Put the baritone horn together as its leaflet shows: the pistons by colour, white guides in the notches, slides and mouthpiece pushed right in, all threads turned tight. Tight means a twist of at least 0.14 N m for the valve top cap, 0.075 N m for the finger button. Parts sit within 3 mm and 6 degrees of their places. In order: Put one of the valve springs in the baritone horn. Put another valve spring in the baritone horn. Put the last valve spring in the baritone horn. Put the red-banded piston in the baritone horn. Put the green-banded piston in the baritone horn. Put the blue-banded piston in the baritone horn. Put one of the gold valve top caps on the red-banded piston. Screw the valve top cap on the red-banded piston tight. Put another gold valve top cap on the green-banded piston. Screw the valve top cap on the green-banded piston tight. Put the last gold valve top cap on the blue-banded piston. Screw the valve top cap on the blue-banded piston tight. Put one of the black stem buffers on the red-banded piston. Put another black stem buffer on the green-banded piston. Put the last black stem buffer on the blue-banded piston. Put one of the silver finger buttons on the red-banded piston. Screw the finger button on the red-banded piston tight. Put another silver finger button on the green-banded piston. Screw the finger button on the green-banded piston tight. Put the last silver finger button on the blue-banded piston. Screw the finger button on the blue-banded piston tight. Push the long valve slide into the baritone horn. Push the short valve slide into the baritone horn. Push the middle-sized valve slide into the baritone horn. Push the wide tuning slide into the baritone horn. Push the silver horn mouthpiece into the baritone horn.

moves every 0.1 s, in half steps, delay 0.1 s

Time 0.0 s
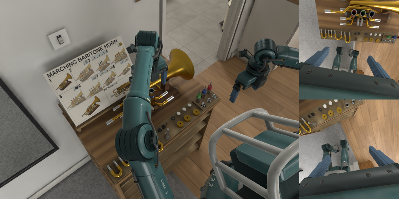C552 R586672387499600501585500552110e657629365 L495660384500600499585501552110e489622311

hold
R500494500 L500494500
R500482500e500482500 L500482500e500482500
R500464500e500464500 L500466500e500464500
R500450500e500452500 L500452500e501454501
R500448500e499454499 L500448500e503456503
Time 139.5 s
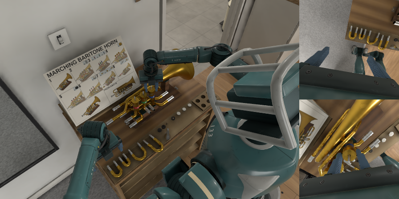C552 R494718432498600499598502519037e570663433 L455700332500600500577500564110e453647257

hold
R499500501500508500494
R500500500500548500500
R500500500500592500500
R500500500500614500500
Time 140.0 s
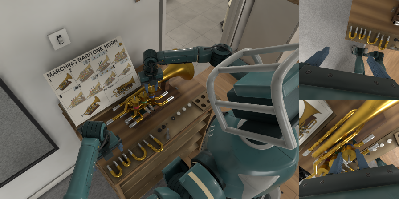C552 R494718432499600499598502519036e570663433 L455700332500600500577500564110e453647257

R499500501500618500500
R499500501500620500500
R500500500500620500500
R500500500500622500500
R500500500500620500500
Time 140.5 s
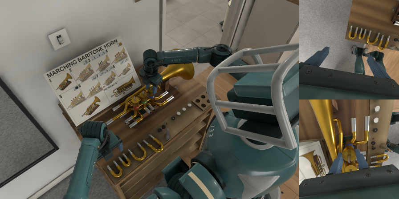C552 R494718432499600499566501425036e570663433 L455700332500600500577500564110e453647257

R500500500500620500500
R500500500500620500500
R500500500500620500500
R500500500500620500500
R499500501500620500500
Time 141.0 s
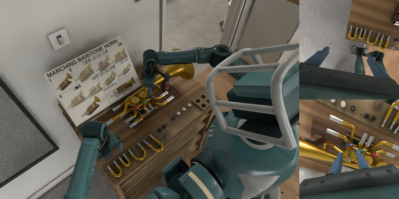C552 R494718432499600500475499403036e570664433 L455700332500600500577500564110e453647257

R499500501500622500500
R499500501500620500500
R500500500500620500500
R500498500501618501500
R499498501501618501500
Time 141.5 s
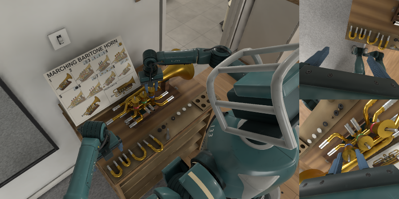C552 R494718432499600499403499477036e569665432 L455700332500600500577500564110e453647257

R499498501500620500500
R499498501499620501500e501494501
R499498501501620501500
R499498501501612501500
R499498501500572500500
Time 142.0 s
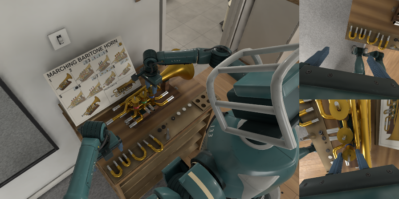C552 R494718432499600499441500581036e570665432 L455700332500600500577500564110e453647257

hold
R499498501501506501500
hold
hold
R499498501500498500510
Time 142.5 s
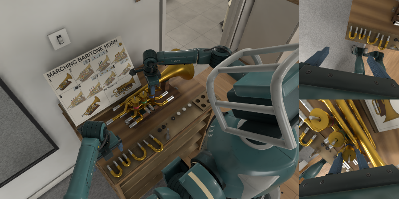C552 R494718432499600499470500595036e570665432 L455700332500600500577500564110e453647257

R499498501500498500505
hold
hold
R501500499500492500500
R500500500500452500500
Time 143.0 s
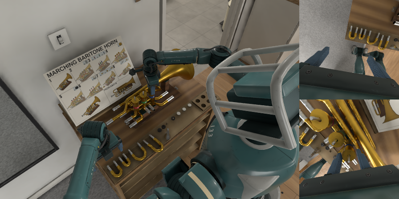C552 R494718432499600499469500595041e569665432 L455700332500600500577500564110e453647257

R500500500500410500500
R500502500500386500500
R500500500500380500500
R500500500500380500500
R500500500500380500500
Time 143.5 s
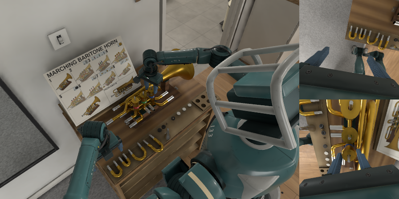C552 R494718432499600499413500549041e569665432 L455700332500600500577500564110e453647257

R500500500500382500500
R500500500500382500500
R500500500500382500500
R500500500500380500500
R500500500500382500500
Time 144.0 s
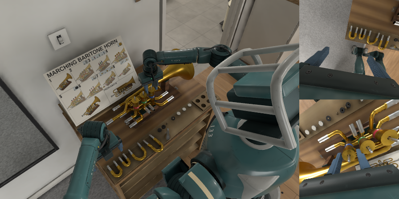C552 R494718432499600500416499446041e569664432 L455700332500600500577500564110e453647257

R500500500500380500500
R500500500500380500500
R500500500500380500500
R500500500500380500500
R500500500500380500500
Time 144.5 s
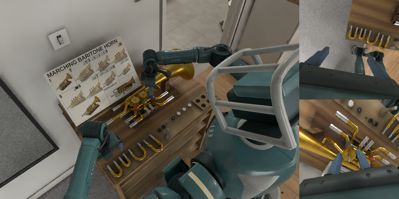C552 R494718432499600500506500400041e570663433 L455700332500600500577500564110e453647257

R500500500500380500500
R500500500500380500500
R500500500500380500500
R500500500500380500500
R500500500500382500500
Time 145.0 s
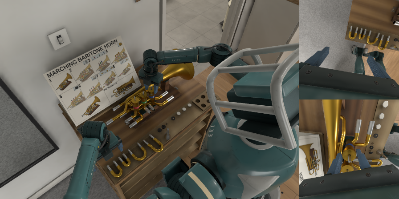C552 R494718432499600500591501458041e570663433 L455700332500600500577500564110e453647257

R500500500500388500491
R500500500500428500500
hold
hold
R500500500500508500500
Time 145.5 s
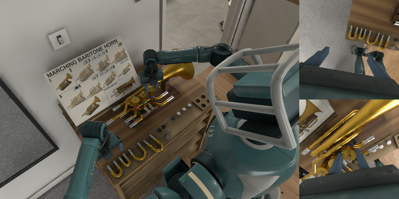C552 R494718432498600499595502531037e570662433 L455700332500600500577500564110e453647257

R500500500500546500494
R500500500500586500500
R500500500500610500500
R500500500500614500500
R500500500500614500500
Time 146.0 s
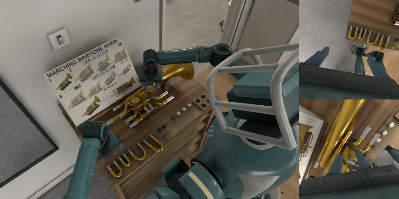C552 R494718432499600499598501480036e570663433 L455700332500600500577500564110e453647257

R500500500500614500500
R500500500500614500500
R500500500500614500500
R500498500500616500500
R500498500500616500500
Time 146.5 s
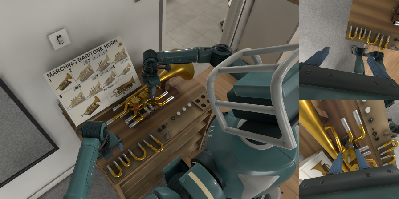C552 R494718432499600500543500410036e570663433 L455700332500600500577500564110e453647257

R499498501500616500500
R499498501500614500500
R499498501500616500500
R499498501501616501500
R499498501501614501500
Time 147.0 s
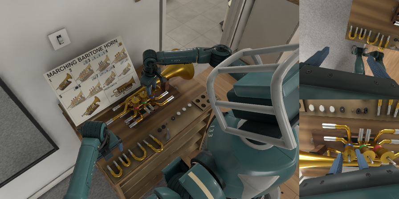C552 R494718432499600499445499417036e569664432 L455700332500600500577500564110e453647257

R499498501501614501500
R499498501500616500500
R499498501500616500500
R499498501501614501500
R499498501501612501500
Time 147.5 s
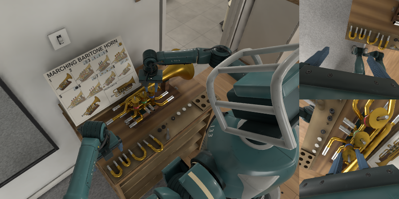C552 R494718432499600499401499515036e569665432 L455700332500600500577500564110e453647257

R499498501500604500500
R499498501500590500500
R497498500500556500500
hold
hold
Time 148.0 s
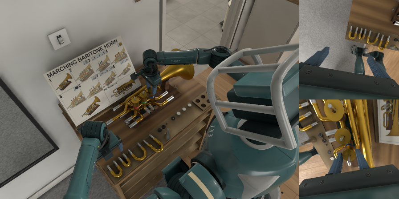C552 R494718432499600499440500580037e569666432 L455700332500600500577500564110e453647257

hold
R501498501501502501510
R501498501501502501505
R500500500
hold
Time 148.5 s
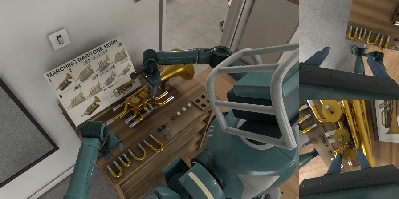C552 R494718432499600500444500583042e570665432 L455700332500600500577500564110e453647257

R500486500
R501460501
R503452494500484500500
R508472482500454500500
R515502469499426499494
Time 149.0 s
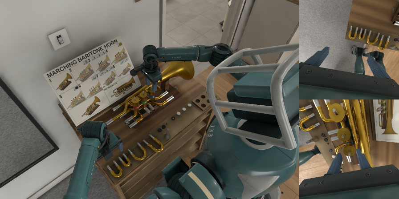C552 R495711431499600500437499578042e570662433 L455700332500600500577500564110e453647257

R518526464499408499500
R521542461500400500500
R523550460499398499500
R521548461500396500500
R523566448496394496500
